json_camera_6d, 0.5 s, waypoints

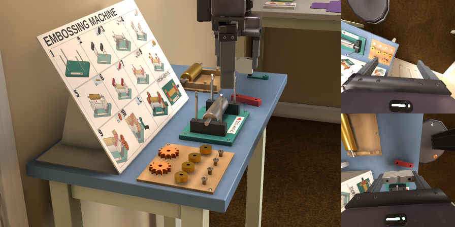R 167 -130 1258, 3 92 39, 95 10 -30, 79. L 87 -72 789, 3 92 39, -6 39 -92, 110. Base. Camera 484, -2 -92 -39
{"right": {"position": [0.167, -0.130, 1.258], "rotation": [0.316, -0.378, 0.870, 0.948, 0.097, -0.302], "gripper": 0.079}, "left": {"position": [0.087, -0.072, 0.789], "rotation": [0.998, -0.002, -0.066, -0.060, 0.391, -0.918], "gripper": 0.110}, "base": [0.000, 0.000, 0.000]}

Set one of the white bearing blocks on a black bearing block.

{"right": {"position": [0.124, -0.138, 1.153], "rotation": [0.351, -0.370, 0.860, 0.936, 0.113, -0.334], "gripper": 0.073}, "left": {"position": [0.088, -0.073, 0.789], "rotation": [0.998, 0.000, -0.065, -0.060, 0.391, -0.919], "gripper": 0.110}, "base": [0.000, 0.000, 0.000]}
